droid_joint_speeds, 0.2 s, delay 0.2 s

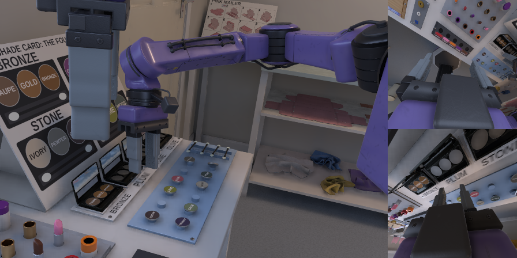R joints 64 78 108 104 -55 -97 101, 457 -361 44, -5 21 -98, -74 -66 -11, 36. L joints 146 -5 38 72 11 -93 67, 513 0 294, 0 0 -100, 0 -100 0, 94. Torso joints 623. Base. Camera 480 336 409, -16 -92 -37, -99 13 10

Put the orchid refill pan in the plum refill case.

[-0.44, 0.80, -0.02, 0.18, 0.58, 0.58, -0.24, 0.62, -0.01, 0.00, 0.00, 0.00, 0.00, 0.01, 0.00, 0.00, 0.002, 0.000, 0.000, 0.00]
